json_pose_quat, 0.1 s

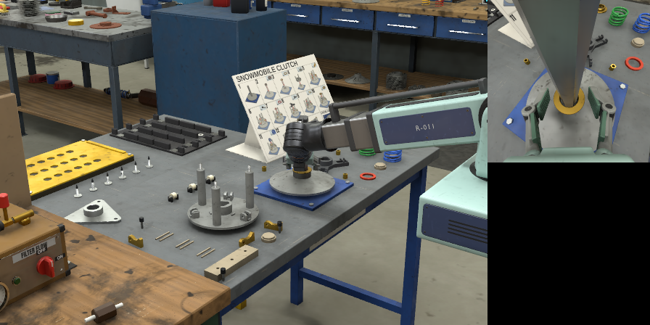R 678 -171 78, 39 -68 -62, -87 -50 0, 65. Base. Camera -334 1342 795, 59 -72 -36, -78 -62 -2
{"arm": {"position": [0.678, -0.171, 0.078], "rotation": [0.216, 0.779, -0.452, 0.377], "gripper": 0.065}, "base": [0.000, 0.000, 0.000]}

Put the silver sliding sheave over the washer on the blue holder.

{"arm": {"position": [0.670, -0.156, 0.091]}}
